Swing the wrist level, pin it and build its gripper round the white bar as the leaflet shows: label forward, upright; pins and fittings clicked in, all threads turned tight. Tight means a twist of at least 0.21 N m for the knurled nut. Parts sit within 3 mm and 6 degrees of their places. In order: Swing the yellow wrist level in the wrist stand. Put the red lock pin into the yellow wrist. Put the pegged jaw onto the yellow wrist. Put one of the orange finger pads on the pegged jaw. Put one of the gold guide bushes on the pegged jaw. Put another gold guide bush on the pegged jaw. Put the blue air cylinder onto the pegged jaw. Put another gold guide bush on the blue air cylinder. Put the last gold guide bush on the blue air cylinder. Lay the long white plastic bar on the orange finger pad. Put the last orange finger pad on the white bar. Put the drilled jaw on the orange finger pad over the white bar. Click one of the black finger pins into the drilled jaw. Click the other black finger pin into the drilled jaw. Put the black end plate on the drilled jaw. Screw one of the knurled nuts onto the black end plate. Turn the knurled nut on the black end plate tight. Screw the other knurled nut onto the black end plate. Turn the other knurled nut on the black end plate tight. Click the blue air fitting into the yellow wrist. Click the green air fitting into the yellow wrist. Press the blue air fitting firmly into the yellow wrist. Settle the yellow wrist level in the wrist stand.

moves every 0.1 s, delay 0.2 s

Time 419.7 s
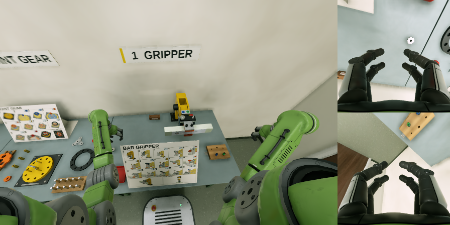C549 R623635324524594524429500571024t519480647i518520647m482520647r482480646e559610259 L406680349501600505404502473042t519529646i518471646m482472646r482529646e435628275

L473528494501492502500
L482521496501495501500
L491514498501497501500
L497509499
hold
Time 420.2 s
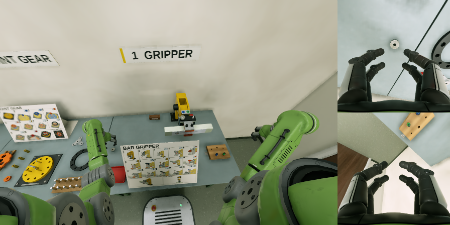C549 R623635324524594524429500571024t519480647i518520647m482520647r482480646e559610259 L390697346498600505409501459042t519529646i518471646m482472646r482529646e430631276

L501501500
hold
Le500481501
Le500481501
Le500481501
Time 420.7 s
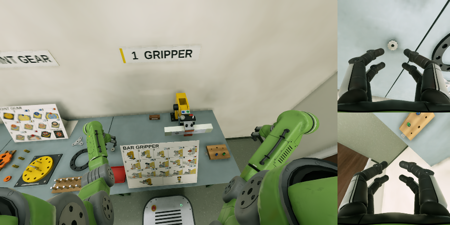C549 R623635324524594524429500571024t519480647i518520647m482520647r482480646e559610259 L389700346497600506409500458042t519529646i518471646m482472646r482529646e429631276

Le500481501
hold
L501499499
hold
L501500500
hold
hold
Le500481501
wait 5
L501503499
L501509499
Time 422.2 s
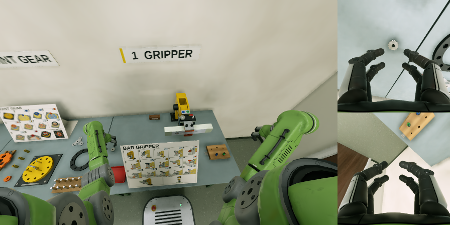C549 R623635324524594524429500571024t519480647i518520647m482520647r482480646e559610259 L389700347497600506409500458042t519529646i518471646m482472646r482529646e429631276

L501514499
L501517499
L501517499
L501514499
L500509500
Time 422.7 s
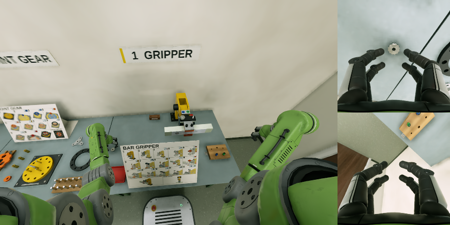C549 R623635324524594524429500571024t519480647i518520647m482520647r482480646e559610259 L390707346498600506409500458042t519529646i518471646m482472646r482529646e429632277

L500506499
L500502499
hold
hold
Lt500497500i500502500m500502500r500498500
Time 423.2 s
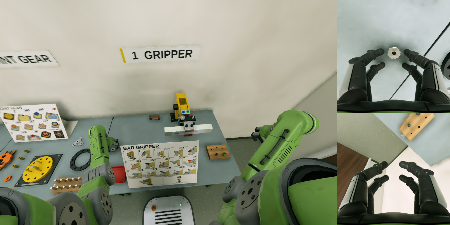C549 R623635324524594524429500571024t519480647i518520647m482520647r482480646e559610259 L390711347497600506409500458042t519529646i518471646m482472646r482529646e429632277

Lt500495500i500504500m500505500r500495500
Li500504500
Lt500495500i500504500m500504500r500495500
Lt500495500i500504500m500504500r500495500
Lt500495500i500504500m500504500r500495500
Lt500495500i500504500m500504500r500495500
